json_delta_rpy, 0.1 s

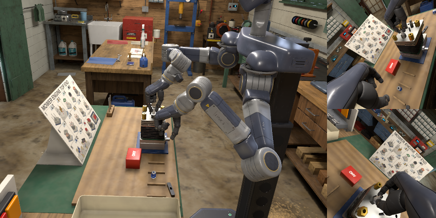R 444 25 214, -1 0 -100, 99 14 -1, 0, tips 14 37 124, 16 56 125, 7 44 64, -10 41 58, -21 40 52. L 394 267 223, 0 0 -100, -82 57 0, 19, tips 14 -24 124, 15 -72 125, 6 -44 74, -10 -40 66, -21 -39 60. Base. Camera 456 1158 722, -4 -91 -41, -100 2 6

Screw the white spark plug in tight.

{"right": {"position": {"x": 0.4, "y": 0.1, "z": 0.1}, "rotation": {"roll": 0.1, "pitch": -0.1, "yaw": -6.6}, "thumb": {"thumb_x": -1.9, "thumb_y": -6.2, "thumb_z": 2.1}, "index": {"index_x": -1.0, "index_y": 7.6, "index_z": 3.0}, "middle": {"middle_x": 0.0, "middle_y": 0.0, "middle_z": 1.3}, "ring": {"ring_x": 0.0, "ring_y": 0.2, "ring_z": 1.5}}, "left": {"position": {"x": 0.2, "y": 0.6, "z": -0.2}}}
